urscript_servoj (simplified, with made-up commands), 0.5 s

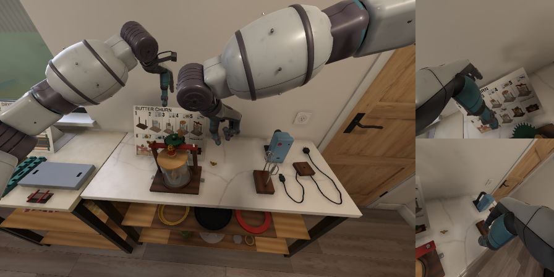R joints 129 21 -113 119 87 -99 148, 561 -27 317, 0 0 -100, 55 -84 0, 10, tips 21 36 154, 23 80 155, 9 54 93. L joints 88 46 -58 101 56 -88 47, 773 225 380, 0 0 -100, -100 -3 0, 84, tips 22 12 152, 23 -129 153, 8 -55 98. Torso joints 548. Base. Head 4 41. Camera 140 5 676, 76 5 -65, 6 -100 0
right: servoj([2.2496, 0.3716, -1.9792, 2.0739, 1.5192, -1.7224, 2.5855])
right: rq_move(233)
right: set_thumb([0.021, 0.036, 0.154])
right: set_index([0.023, 0.080, 0.155])
right: set_middle([0.009, 0.054, 0.093])
left: servoj([1.5351, 0.8045, -1.0196, 1.7542, 0.9714, -1.5418, 0.8175])
left: rq_move(75)
left: set_thumb([0.022, 0.012, 0.152])
left: set_index([0.023, -0.129, 0.153])
left: set_middle([0.008, -0.055, 0.098])
set_torso([0.548])
set_base([0.000, 0.000, 0.0000])
set_head([0.0614, 0.7097])

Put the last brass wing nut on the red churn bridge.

right: servoj([2.2572, 0.4200, -1.9894, 2.1123, 1.4882, -1.7123, 2.5522])
right: set_thumb([0.022, 0.037, 0.153])
left: servoj([1.5275, 0.8080, -1.0157, 1.7567, 0.9900, -1.5168, 0.7721])
left: rq_move(110)
left: set_thumb([0.022, -0.001, 0.153])
left: set_index([0.022, -0.119, 0.155])
left: set_middle([0.008, -0.054, 0.093])
